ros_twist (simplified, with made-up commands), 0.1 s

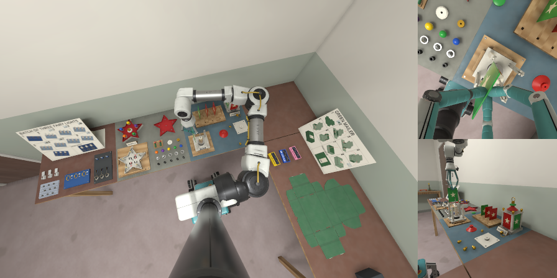R 437 -21 284, 0 -6 -100, -2 -100 6, 0, tips 0 -7 199, 5 2 199, -4 3 199. Base. Camera 38 -21 1144, 35 -10 -93, -28 -96 0

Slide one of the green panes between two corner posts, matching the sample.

twist: {linear: {x: 0.009, y: -0.014, z: -0.013}, angular: {x: 0.07, y: -0.02, z: 0.05}}
gripper: {position: 0.023}
thumb: {thumb_x: 0.000, thumb_y: 0.000, thumb_z: 0.000}
index: {index_x: 0.000, index_y: 0.000, index_z: 0.000}
middle: {middle_x: 0.000, middle_y: 0.000, middle_z: 0.000}
cmd_vel: {linear: {x: 0.000, y: 0.000}, angular: {z: 0.00}}
